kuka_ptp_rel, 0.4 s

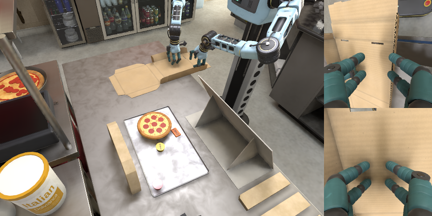R joints 63 36 -96 88 67 -69 -32, 456 -153 17, 0 0 -100, 1 100 0, 27, tips 18 -22 130, 19 21 130, -19 21 130, -19 -21 130. L joints 55 33 -87 106 65 -59 -18, 377 -10 76, 1 -42 -91, 1 91 -42, 41, tips 19 26 130, 19 -31 131, -19 -31 131, -19 26 131. Torso joints 839. Base. Camera 1046 867 811, -30 -61 -73, -90 44 0

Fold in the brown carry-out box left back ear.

R: PTP_REL {A1 0.02, A2 -0.07, A3 0.01, A4 0.01, A5 -0.01, A6 -0.07, A7 0.07}
R: GRIP(43.7)
R: SET_thumb({thumb_x 0.9, thumb_y -3.1, thumb_z 1.2})
R: SET_index({index_x 0.0, index_y 2.7, index_z 1.1})
R: SET_middle({middle_x 0.0, middle_y 3.0, middle_z 1.2})
R: SET_ring({ring_x 0.0, ring_y -2.0, ring_z 0.2})
L: PTP_REL {A1 4.22, A2 -5.06, A3 1.19, A4 -12.29, A5 -1.84, A6 -2.02, A7 -4.89}
L: GRIP(45.4)
L: SET_thumb({thumb_x 0.0, thumb_y 5.3, thumb_z 1.1})
L: SET_ring({ring_x 0.0, ring_y 8.1, ring_z 1.2})
